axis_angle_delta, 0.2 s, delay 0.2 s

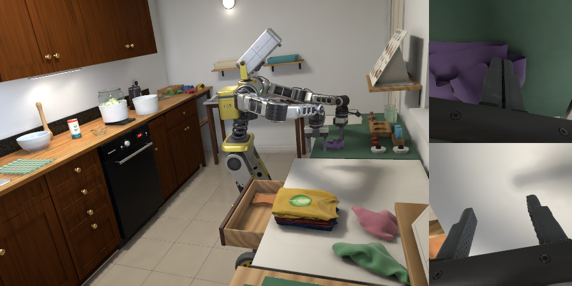R 398 -225 897, 1 0 -100, 99 -10 1, 60. L 538 47 860, -3 -10 -99, -29 -95 11, 1. Base. Camera 364 -1817 1501, -28 91 -31, 96 25 -14

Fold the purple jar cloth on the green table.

right position: 0.0 0.0 0.0
left position: 0.0 0.9 0.3; rotation: 0.10 0.00 1.00 5.2; gripper: 0.0
base: 0.0 0.0 0.0
